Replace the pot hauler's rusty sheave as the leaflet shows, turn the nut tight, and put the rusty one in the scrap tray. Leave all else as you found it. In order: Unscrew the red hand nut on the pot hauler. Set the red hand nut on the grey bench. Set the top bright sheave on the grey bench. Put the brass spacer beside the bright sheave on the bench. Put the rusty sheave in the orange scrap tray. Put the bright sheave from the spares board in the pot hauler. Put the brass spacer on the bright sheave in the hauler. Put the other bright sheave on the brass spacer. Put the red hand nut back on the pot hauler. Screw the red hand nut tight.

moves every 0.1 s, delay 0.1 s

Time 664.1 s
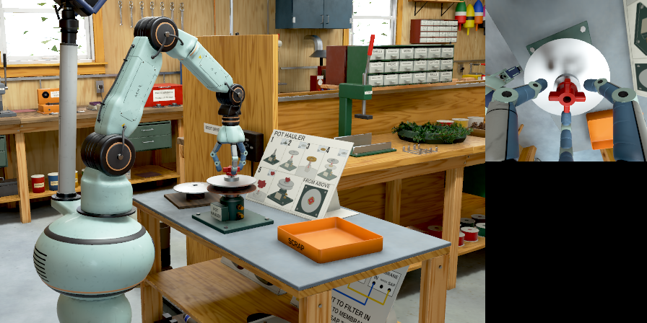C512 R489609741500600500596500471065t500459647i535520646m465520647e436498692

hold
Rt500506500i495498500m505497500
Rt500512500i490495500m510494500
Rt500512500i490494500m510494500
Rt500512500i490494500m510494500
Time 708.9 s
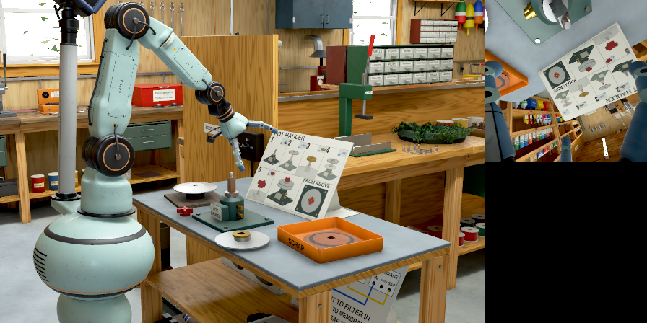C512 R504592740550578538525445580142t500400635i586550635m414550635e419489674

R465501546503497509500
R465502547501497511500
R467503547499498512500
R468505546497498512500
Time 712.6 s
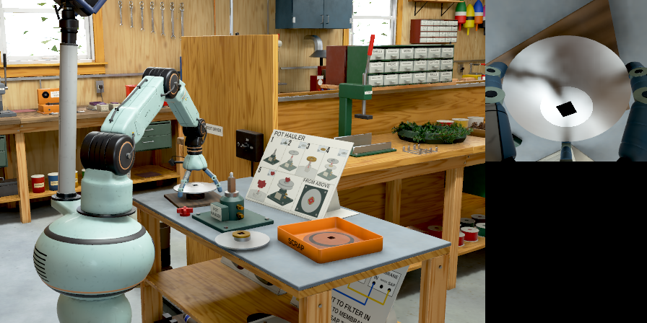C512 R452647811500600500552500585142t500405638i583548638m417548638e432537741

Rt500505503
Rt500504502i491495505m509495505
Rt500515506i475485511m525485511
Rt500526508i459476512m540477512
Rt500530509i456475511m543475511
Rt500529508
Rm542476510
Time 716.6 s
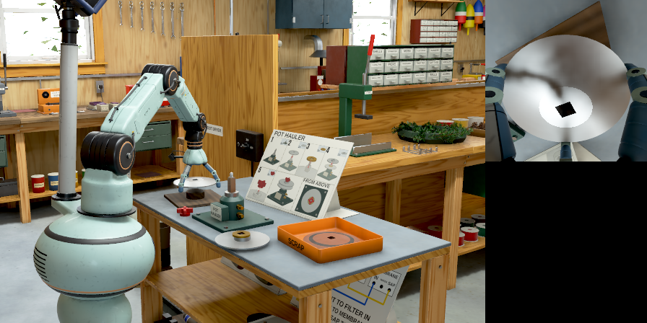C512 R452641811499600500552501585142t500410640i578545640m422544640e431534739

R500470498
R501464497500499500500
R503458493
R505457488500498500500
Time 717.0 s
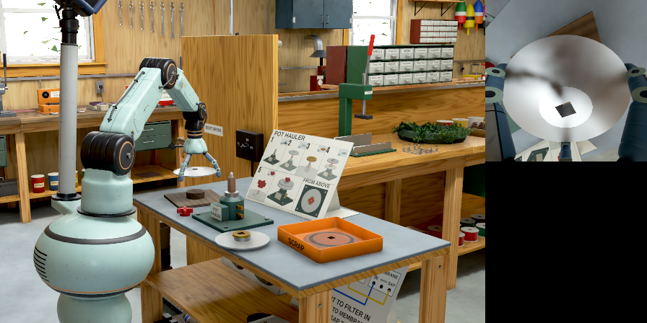C512 R452629810500600500552500586142t500410640i578545640m422544640e430529736

R508459482500498500500
R512463477500498500500
R515469471
R517475467500498500500
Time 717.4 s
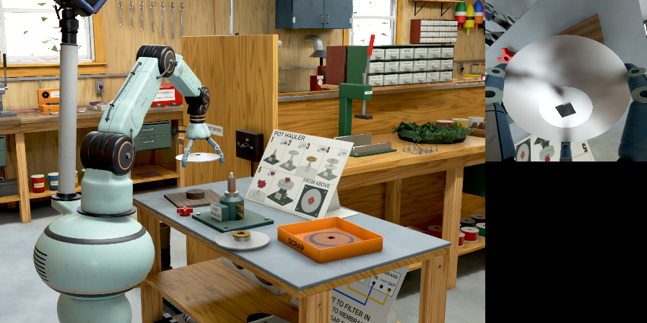C512 R457614802500600501549500587142t500410640i578545640m422544640e430519728

R518482465499498500500
R518487464499498500500
R518492463499498500500
R519494462500498500500
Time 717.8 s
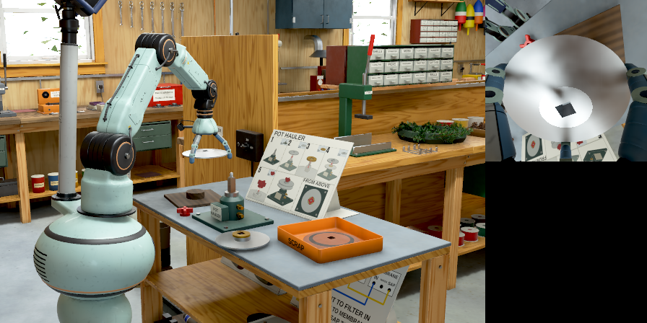C512 R465609787500600500546500589142t500410640i578544640m422544640e432510717

R520495461500498500500
R520495461
R519496462499498500500
R519496462
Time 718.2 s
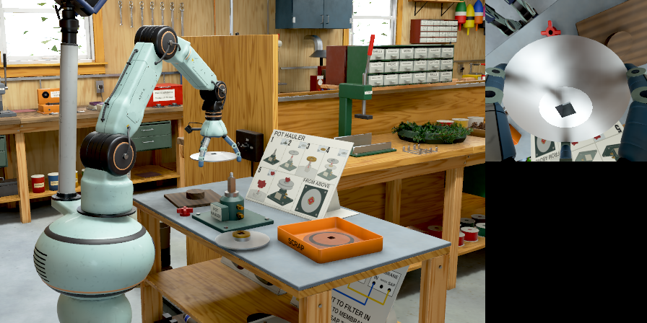C512 R474609771500600501544499590142t500410640i578544640m422544640e434504707

R518495463499498499500
R518495464500498499500
R517495466500498500500
R515496470
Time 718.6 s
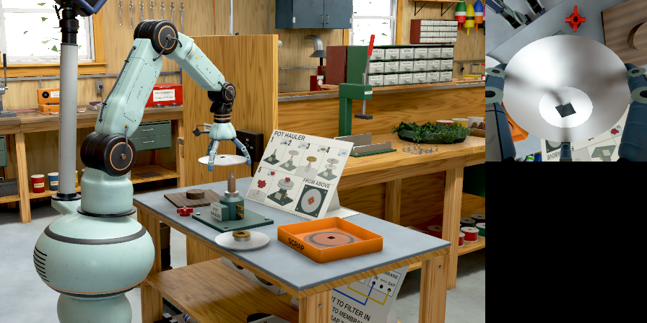C512 R482609755500600501541499591142t500410640i578544640m422544640e435500698

R512496475499499500500
R510496479499498499500
R507495484
R506495488500498500500
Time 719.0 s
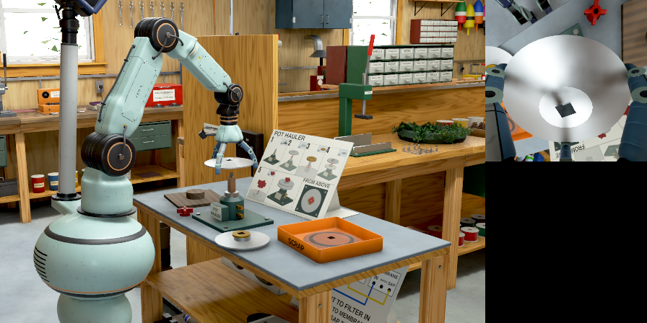C512 R488609745500600500538499592142t500410640i578545640m422544640e436499694

R504495492
R502495495
hold
hold
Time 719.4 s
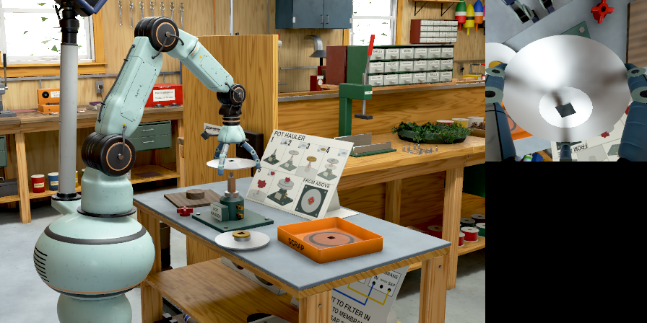C512 R489609742500600501537499593142t500410640i578545640m422544640e436498692

hold
hold
R500500499499500500500
R499505499
R499508499
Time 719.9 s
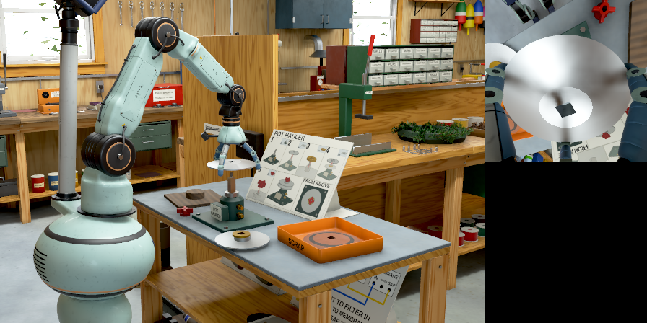C512 R489610742500600500537500593142t500410640i578545640m422544640e437499692

R499508499500499500500
R499509499
R500509500
R500508500
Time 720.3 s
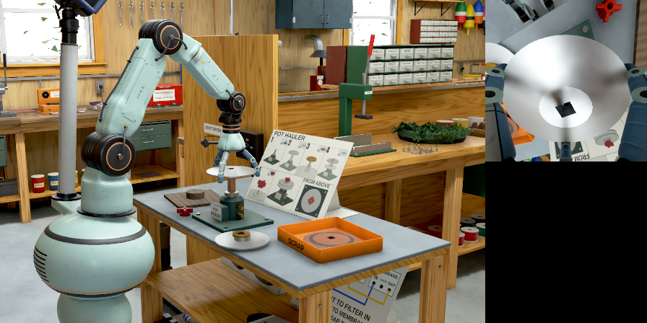C512 R489616742500600499536501593142t500410640i578545640m422544640e439500694

R499509499
R499512499
R499515499
R499515499t500530509i459476510
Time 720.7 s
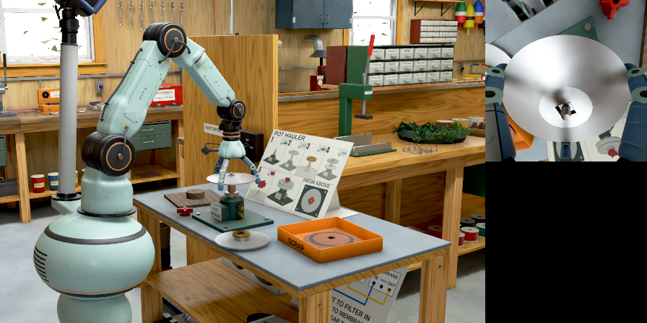C512 R489623742500600500536501593142t500410640i578545640m422544640e442502697

R499513499
R499509499
R499505499
hold
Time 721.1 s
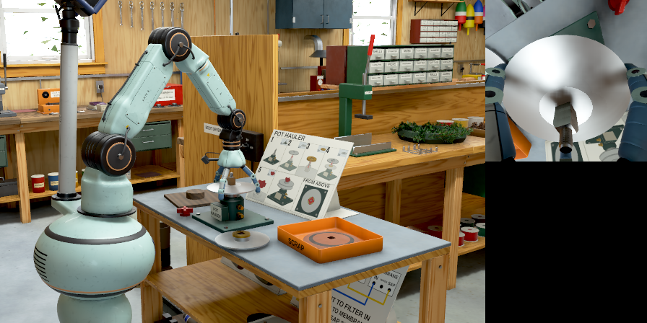C512 R489630742500600499536501593142t500410640i578545640m422544640e445506700

hold
R499502499t500522508i469482510m531483510
Rt500507503i490494505m510494505
Rt500499500i501500500m499500500
Rt500497498i502501499m498501499
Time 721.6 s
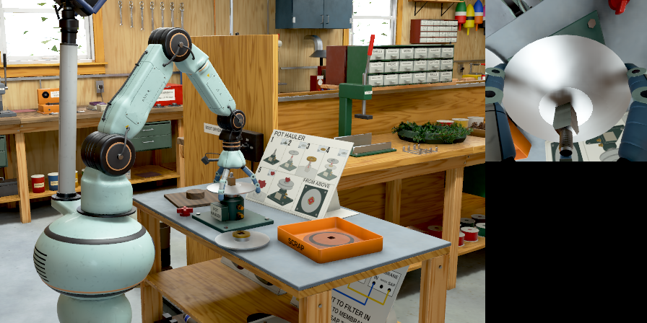C512 R489630742500600500536501593142t500409640i580546639m420545639e445506700

Rt500496497i503502498m497502498
Rt500493494i505503496m495503496
Rt500494496i506504495m494504495
Rt500497499i504503497m494504496
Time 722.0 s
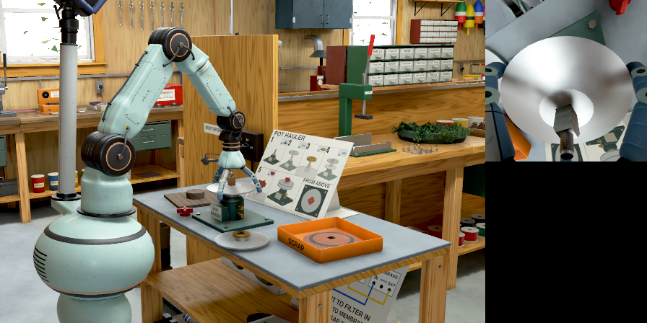C512 R489631741500600500536501593142t500402635i584548636m415548636e445506700

R500499501i500501500m499501500
R500490501i499499501m502500501
R501479500
R501464500m502499501
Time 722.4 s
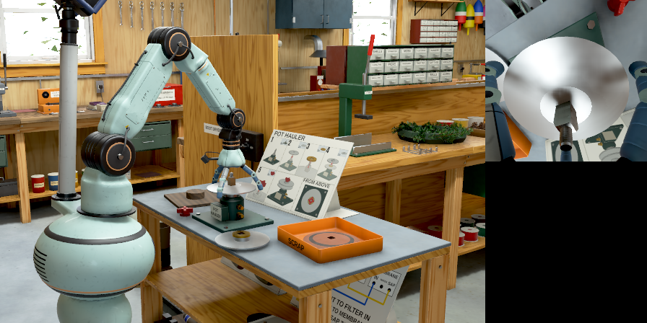C512 R489628742500600500536501593142t500401635i586550635m413550635e445505700

R500454499t500507505i495497505m505497505
R501452494t500513508i490494508m509494508
R502459485500501500500t500512508i489494508m510494508
R505474469t500510507i489494508m511493508
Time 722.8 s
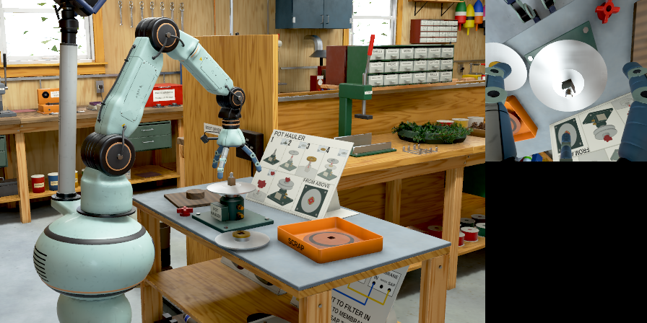C512 R489609739500600500536500593142t500410641i580546640m420546640e437499692

R507490455500501500500t500508504i490494505m511494505
R508498449499502500500t500508502i490494503m511494503
R507501447t500507500i490494501m509495501
R507502447499501500500t500505500i489494500m510494500
